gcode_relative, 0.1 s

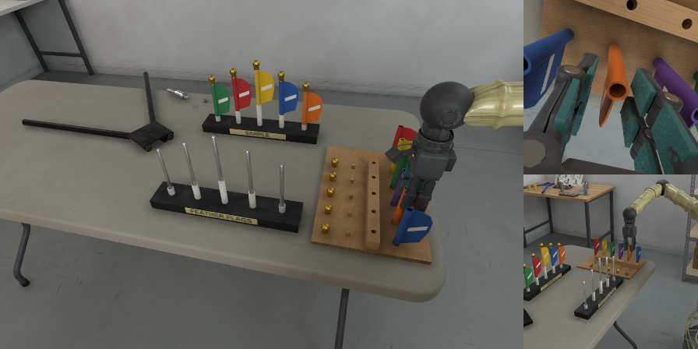R 553 -388 850, 0 0 -100, 76 -65 0, 34. Camera 235 129 1394, 68 -31 -66, -45 -89 -5

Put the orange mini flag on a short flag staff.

G91 G1 X0.0 Y0.0 Z0.0 A-0.5 B0.0 C0.0 S0.0
